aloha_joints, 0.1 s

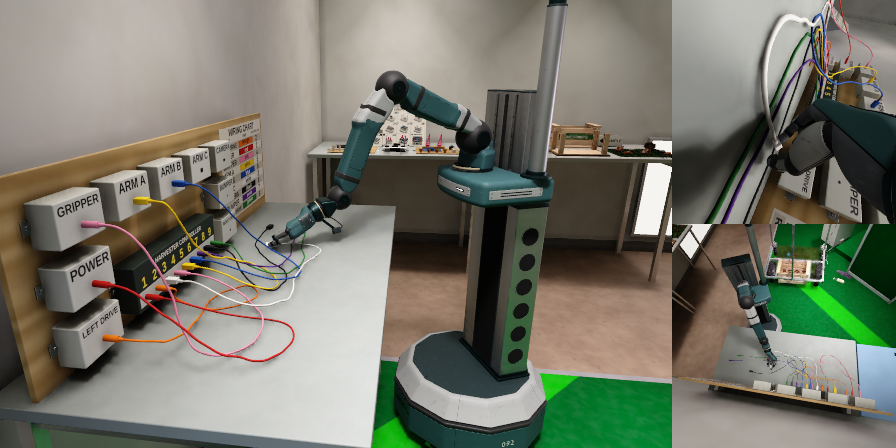R joints -6 56 102 -43 -70, 728 45 18, 69 -49 -53, 58 81 0, 13, tips 15 27 125, 15 67 125, 6 44 74. Torso joints 635. Base. Camera 871 1351 491, -23 -92 -31, -97 25 -1
[-0.106, 0.977, 1.784, -0.754, -1.215, 0.14, 0.015, 0.027, 0.125, 0.015, 0.067, 0.125, 0.006, 0.044, 0.074, 0.635, 0.000, 0.000, 0.000]

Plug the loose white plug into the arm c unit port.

[-0.097, 0.971, 1.796, -0.759, -1.216, 0.14, 0.015, 0.027, 0.125, 0.015, 0.067, 0.125, 0.006, 0.044, 0.074, 0.635, 0.000, 0.000, 0.000]
